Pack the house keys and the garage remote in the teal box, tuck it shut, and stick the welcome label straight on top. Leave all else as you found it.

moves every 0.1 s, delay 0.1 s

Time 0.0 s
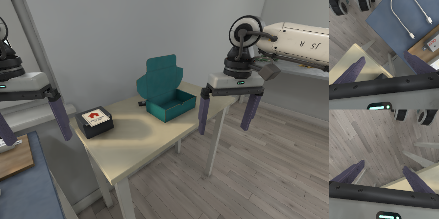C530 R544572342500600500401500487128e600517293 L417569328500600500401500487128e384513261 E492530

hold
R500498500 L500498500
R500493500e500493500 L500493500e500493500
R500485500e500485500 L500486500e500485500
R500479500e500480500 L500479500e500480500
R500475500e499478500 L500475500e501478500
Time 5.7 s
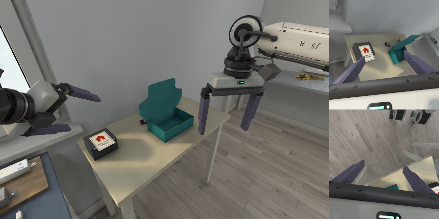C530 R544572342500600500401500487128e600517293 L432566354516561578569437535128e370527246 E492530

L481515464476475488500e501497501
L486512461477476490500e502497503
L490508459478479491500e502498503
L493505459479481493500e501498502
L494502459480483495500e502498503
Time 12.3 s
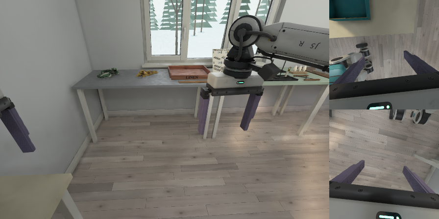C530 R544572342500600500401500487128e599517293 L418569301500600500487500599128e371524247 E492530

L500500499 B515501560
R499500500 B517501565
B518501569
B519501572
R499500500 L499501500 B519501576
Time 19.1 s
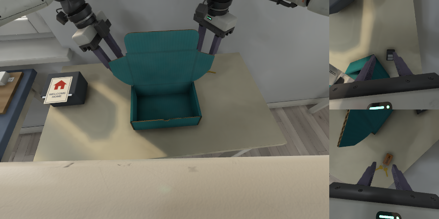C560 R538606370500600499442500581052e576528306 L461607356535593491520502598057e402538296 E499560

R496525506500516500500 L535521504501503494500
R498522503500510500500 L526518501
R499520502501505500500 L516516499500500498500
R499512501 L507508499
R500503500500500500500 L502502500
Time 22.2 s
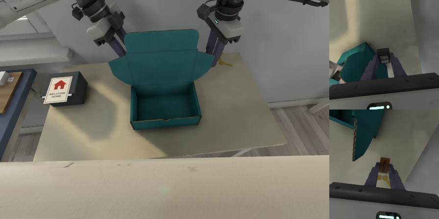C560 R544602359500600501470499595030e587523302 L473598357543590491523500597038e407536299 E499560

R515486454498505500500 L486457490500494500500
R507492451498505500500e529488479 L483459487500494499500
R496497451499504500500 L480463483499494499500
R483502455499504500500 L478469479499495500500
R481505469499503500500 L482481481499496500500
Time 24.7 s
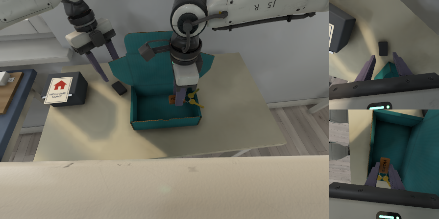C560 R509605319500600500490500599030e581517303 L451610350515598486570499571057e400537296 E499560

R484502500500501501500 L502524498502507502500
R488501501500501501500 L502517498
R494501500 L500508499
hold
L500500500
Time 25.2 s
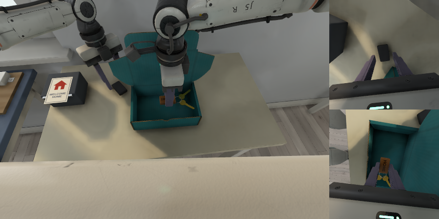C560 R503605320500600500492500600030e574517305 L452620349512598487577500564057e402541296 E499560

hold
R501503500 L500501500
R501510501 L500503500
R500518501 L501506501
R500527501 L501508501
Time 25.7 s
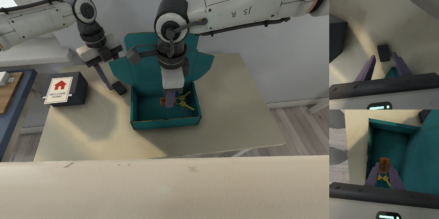C560 R503609320500600500492500600030e574519305 L452621349512598487576500565057e402542296 E499560

R500531501 L501509501
R500530501 L501510501500499501500
R500525501 L501509500
R501519500 L500507500
R500512500 L500505501
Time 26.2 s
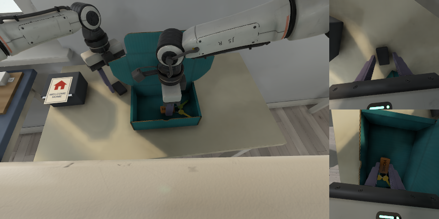C560 R503624320500600500492500600030e571527307 L453626349511599487576500565057e404544297 E499560

R500505500
hold
hold
R500500500500500500522 L500500500500500500472
L500500500
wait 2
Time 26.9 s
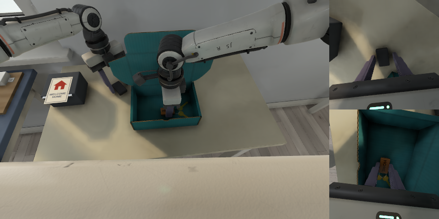C560 R503626320500600500492500600030e571529307 L452627349511599487576500565057e404545297 E499560

hold
hold
R501496500 L500497499
R503488500 L498489496e493492497
R509479499 L495479491500497499500e485486494
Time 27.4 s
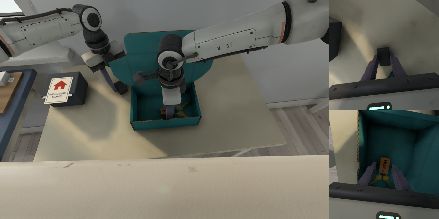C560 R503625320500600500492500600052e571529307 L453626349511599487576500565038e404545297 E499560

R519472498500500501500 L491471483500491499500
R529469498500500502500e537479488 L490466476500486500500
R538471499500500503500e544481483 L490465471499484500500
R542476501499500503500e545488480 L492465467498484500500
R544479505499500502500e544492477 L496467465499484500500
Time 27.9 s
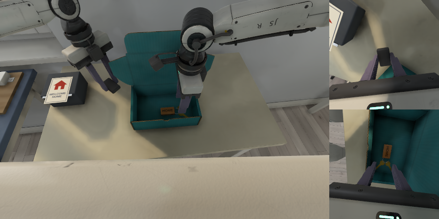C560 R516611320496600500492499600052e587519302 L448610339514599490562499578038e390536289 E499560

R544482509499500502500e540495476 L503470464499483500500
R543484515499500502500 L514474464499483500500
R540485523499500502500 L525482468499483500500
R533488532500500502500 L536494477499483500500
R524489540500500502500 L544503487499483499500
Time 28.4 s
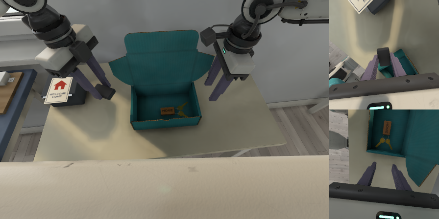C560 R539601326491600499492500600052e608518289 L453596320516599495534499594038e381530280 E499560

R514490546499500502500 L547511494499483499500e525499524
R505490549500500502500 L545515500499483500500
R500489549501500502500e475501519 L542516505500484500500
R500488547501500502500e472499519 L536515506500486499500
R503486545501500502500e471500518 L526512506500490499500
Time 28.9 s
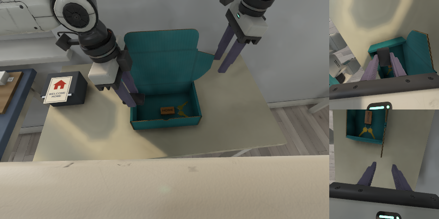C560 R546594351486599498492501600052e602519294 L477601317516599499503500600038e395530293 E499560

R506486538501500502500 L516508504500493499500
R508488527 L507504502
R508492516501501501500
R504496507
L500499500
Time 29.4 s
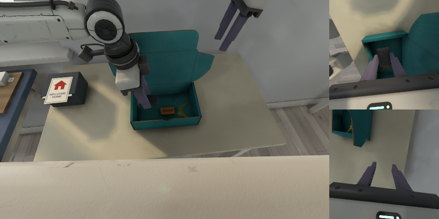C560 R550588368482598498492500600052e590520300 L485605319518598501492500600038e401532297 E499560

hold
hold
L500507500
L500516500
L500526500
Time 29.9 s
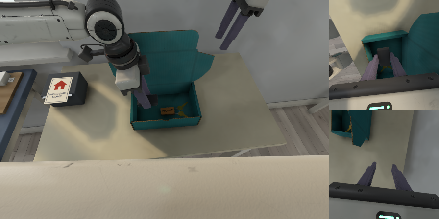C560 R550588369482598499492500600052e591520300 L485606319518598501492500600038e401532297 E499560

L500532500
L499531499
L500527499501500500500
L500521500
L500514500
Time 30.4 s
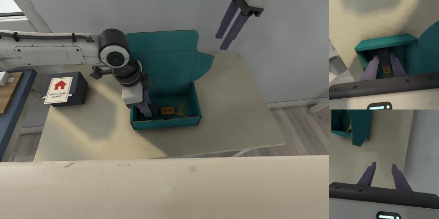C560 R550588369483598499492500600052e591520300 L485622319517598501492500600038e402541297 E499560

L500507500
hold
hold
L500500500500500500519
hold
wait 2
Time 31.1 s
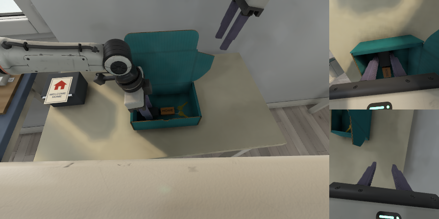C560 R550588369482598499492500600052e591520300 L485626318517598502492500600038e403543297 E499560

hold
hold
L500498500
L499490500
L497480499
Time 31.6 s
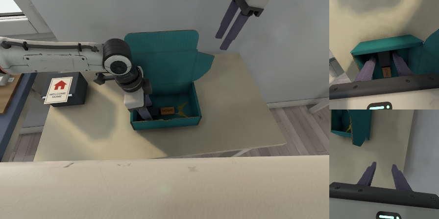C560 R550588369482598499492500600052e591520300 L485625318517598502492500600057e403543297 E499560

L491469497500500499500e486482494
L483462496500500498500e477478488
L474463496500500497500
L466468497500500496500
L459475501500501495500
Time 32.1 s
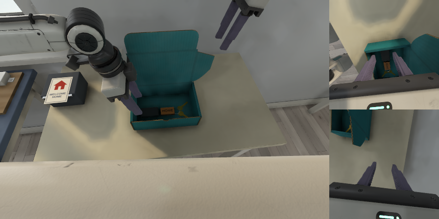C560 R550588369482598499492500600052e591520300 L475607317521598502492499600057e393534291 E499560

L457481508500501495500
L459488518500500495500
L463494528500500495500
L470498538500500494500
L477499544500500493500e502503503
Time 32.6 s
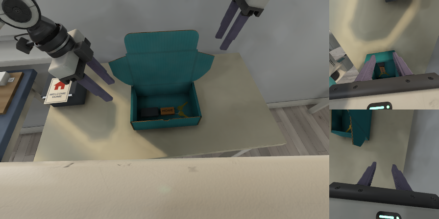C560 R550588369482598499492500600052e591520300 L454599327531595503492500600057e377533275 E499560

L485499548501500493500e510502513
L490498549501500493500
L491496547501500493500
L491494543501499493500
L491493532502499494500
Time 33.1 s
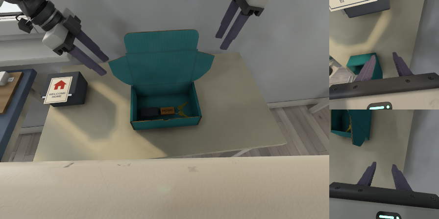C560 R550588369483598499492500600052e591520300 L446597352545589502493501600057e382536282 E499560

R500500499 L492493521502500496500
L494495510501500498500
hold
hold
B499500500
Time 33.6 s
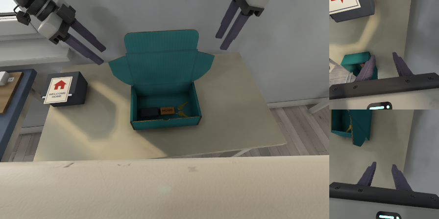C560 R550588369483598499492500600052e591520300 L444595360550586504493500600057e387537286 E499560

B490500500
B475500500
B461500500
R500498497 B455500500
B458500500
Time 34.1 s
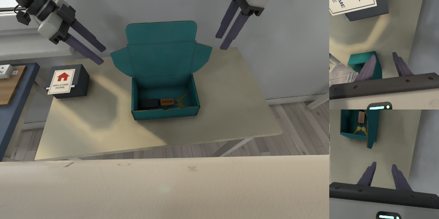C560 R550588369482598499492500600052e591520303 L444595360550587504493500600057e387537289 E499560

R500501501 B470500500
B486500500
hold
hold
hold
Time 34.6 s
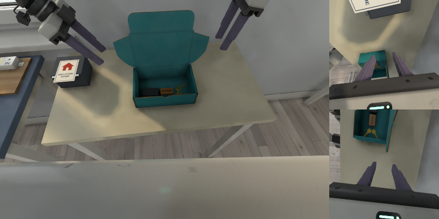C560 R550588369483598499492500600052e591520300 L443595360550587504492500600057e387537285 E499560

hold
hold
hold
R492500499 L508500501
R482500498 L518500501
